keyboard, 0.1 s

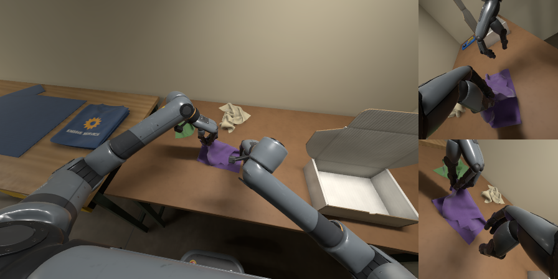R 140 508 335, 0 100 1, 6 -1 100, 34, tips 17 21 124, 26 72 125, 6 72 125, -15 73 121. L -5 505 426, -1 100 -1, -100 -1 -4, 0, tips 15 -36 124, 24 -50 125, 6 -51 125, -13 -48 121. Base. Head 9 49. Camera 624, 0 75 66, 100 0 0

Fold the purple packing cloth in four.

R> a7 w2 e1 L> a1 r5 w9
